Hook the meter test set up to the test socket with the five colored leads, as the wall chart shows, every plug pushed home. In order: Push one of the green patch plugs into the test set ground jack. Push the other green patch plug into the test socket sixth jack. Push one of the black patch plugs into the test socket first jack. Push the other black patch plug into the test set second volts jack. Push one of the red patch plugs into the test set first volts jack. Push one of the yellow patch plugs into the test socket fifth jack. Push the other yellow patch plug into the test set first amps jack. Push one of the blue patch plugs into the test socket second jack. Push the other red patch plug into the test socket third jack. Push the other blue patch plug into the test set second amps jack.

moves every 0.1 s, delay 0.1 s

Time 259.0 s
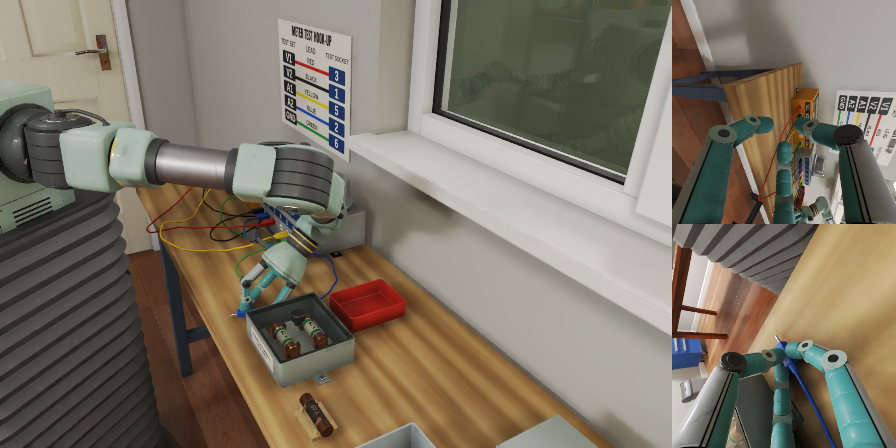C527 R458655466436568463559574533005t500493643i513503645m489503645e487574430 L337630620582542540514418556028t500522646i519489646m481489647e245622543

R477470533495522502500t500508496i477492485
R470470543494524503500i476492485m522491486
R466471550493526504500e503496515
R464473555493526505500
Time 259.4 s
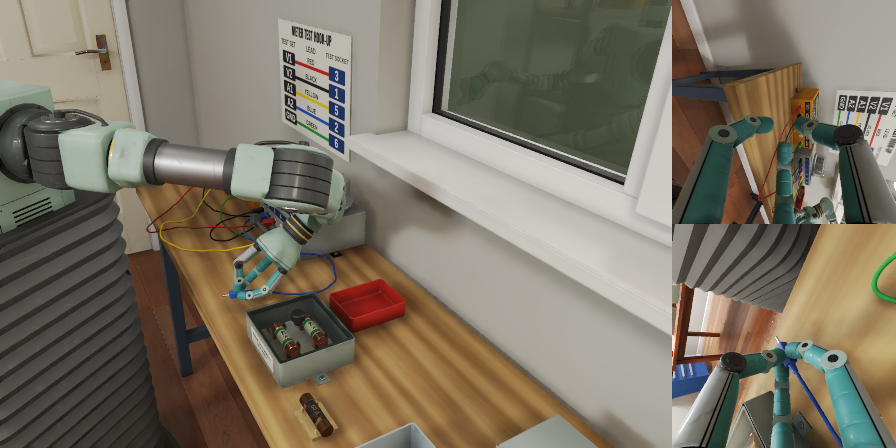C527 R453649474430566472563575520004t500494643i513503645m489503645e487574430 L337630619582542540514418556028t500522646i519489646m481489647e245622543

R463475557493526506500
R463477558493526507500
R462479559493526508500
R463481559493526508500
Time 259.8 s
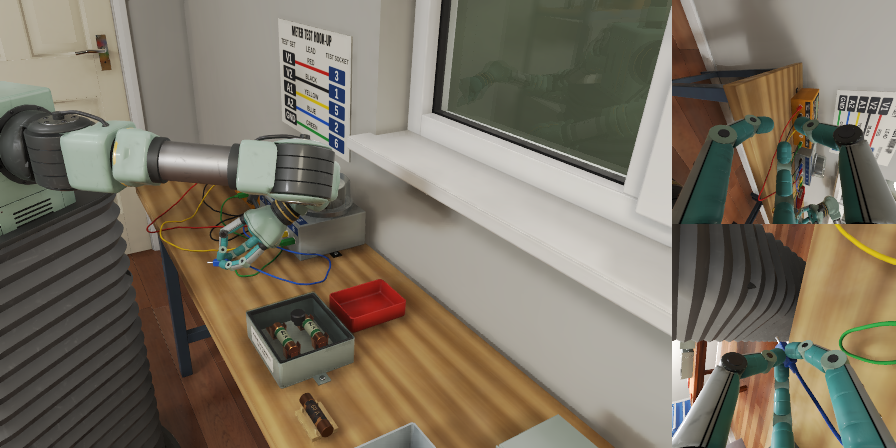C527 R442641491421561487561579498004t500494643i512503645m489503645e488573436 L337630620582542540514418556028t500522646i519489646m481489647e245622543

R464483559494526509500t500507496i475493484m522492486
R466484558494526509500
R467486557495526509500
R469488555495526509500
